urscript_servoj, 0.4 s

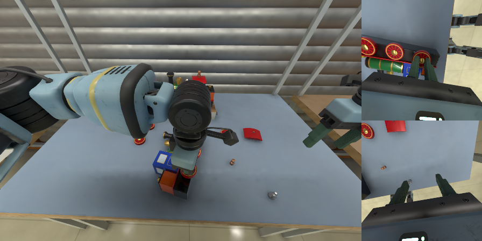R joints 149 70 -101 115 -76 98 -135, 442 -363 179, 0 1 -100, 0 -100 -1, 70. L joints 129 14 -90 110 98 -88 -11, 398 -12 107, -2 -3 -100, -96 29 1, 14. Torso joints 325. Base. Camera 223 3 450, 73 3 -69, 4 -100 0
servoj([2.5937, 1.2303, -1.7620, 2.0035, -1.3302, 1.7173, -2.3625]) # right
rq_move(93) # right
servoj([2.2528, 0.2398, -1.5703, 1.9185, 1.7025, -1.5307, -0.1844]) # left
rq_move(222) # left
set_torso([0.325])
set_base([0.000, 0.000, 0.0000])

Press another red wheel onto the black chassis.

rq_move(92) # right
servoj([2.2485, 0.2445, -1.5724, 1.9221, 1.6951, -1.5252, -0.1864]) # left
rq_move(255) # left
set_base([0.000, 0.000, -0.0001])
